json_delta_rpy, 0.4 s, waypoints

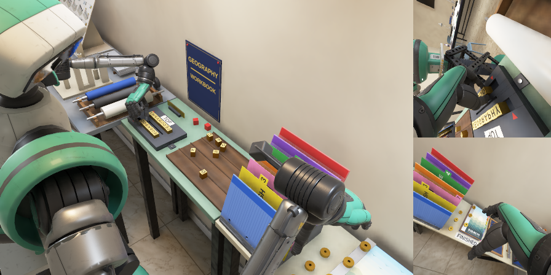R 380 -459 1093, 0 0 -100, 100 0 0, 96, tips 15 -12 123, 21 106 124, 4 106 125, -13 107 122, -28 104 102. L 401 335 835, 2 -47 -88, 100 5 0, 7, tips 15 -31 124, 15 -61 125, 7 -45 63, -11 -43 56, -22 -42 50. Base. Camera 24 -621 1585, 44 63 -64, 82 -58 0

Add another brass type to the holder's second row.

{"left": {"position": {"x": 0.1, "y": 0.0, "z": -0.3}, "rotation": {"roll": 0.0, "pitch": -0.1, "yaw": -0.1}, "grip": 0.11, "thumb": {"thumb_x": -0.2, "thumb_y": 3.1, "thumb_z": 0.2}, "index": {"index_x": -0.1, "index_y": -2.5, "index_z": 0.3}, "middle": {"middle_x": 0.0, "middle_y": -0.1, "middle_z": 0.0}, "ring": {"ring_x": -0.2, "ring_y": -0.3, "ring_z": -0.1}, "little": {"little_x": 0.4, "little_y": 0.0, "little_z": -0.1}}, "base": {"forward": 0.0, "left": -0.1, "turn_left": 0.0}}
